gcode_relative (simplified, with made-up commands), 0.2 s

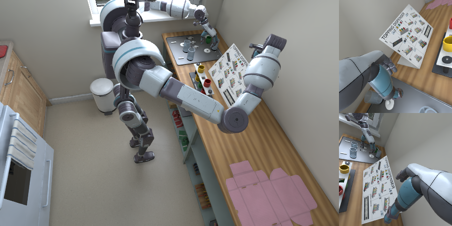R 723 -194 1230, 1 -1 -100, 64 77 0, 119, tips 21 -14 152, 30 130 154, 6 130 155. L 695 291 1031, 2 0 -100, -72 69 -1, 61, tips 22 -17 153, 30 -98 155, 6 -99 154. Base. Camera -134 -870 2012, 24 51 -83, 94 -34 7

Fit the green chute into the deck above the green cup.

T2 G91 G1 X26.8 Y37.3 Z-4.0 A0.0 B0.1 C4.1 S61.5
